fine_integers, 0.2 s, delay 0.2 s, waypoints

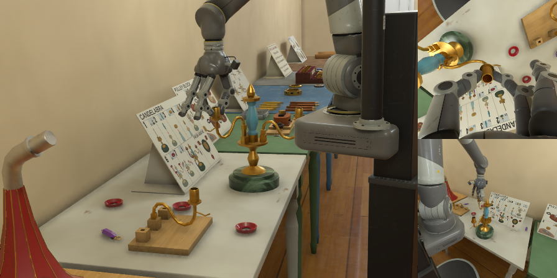R 427 147 1084, 1 3 -100, 25 97 3, 16, tips 0 -21 175, 30 95 177, 0 18 178, -30 104 173. Base. Camera -502 1434 1374, 58 -78 -24, -81 -59 -5
42661,14654,108427,3921,31119,410,1629,0,-2135,17548,3034,9466,17665,0,1824,17789,-3034,10374,17298,0,0,0

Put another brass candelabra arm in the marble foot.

42672,14664,108246,3839,31134,529,182,0,1036,15955,3034,9457,17672,0,-2667,15095,-3034,10790,17013,29,0,6
